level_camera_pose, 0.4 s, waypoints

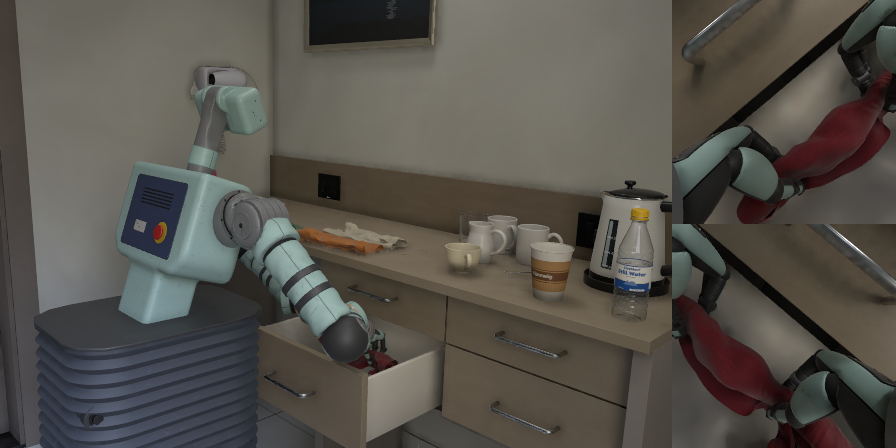R 109 677 1574, 5 97 25, 71 -21 67, 2, tips 11 27 105, 14 41 105, 2 42 106. L 19 677 1672, 26 97 3, -71 21 -67, 3, tips 13 -26 105, 17 -41 105, 3 -41 106. Base. Camera 1259, 0 20 98, 100 -2 0
R527669644505597525571479567002t500500500i500500500m500500500 L505669668526597503429521433003t500500500i500500500m500500500 B500500500

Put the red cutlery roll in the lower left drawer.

R532674648509595530570472566000t504520494i502489495m502493496 L510674673531595507430528434000t502479493i500511495m501506497
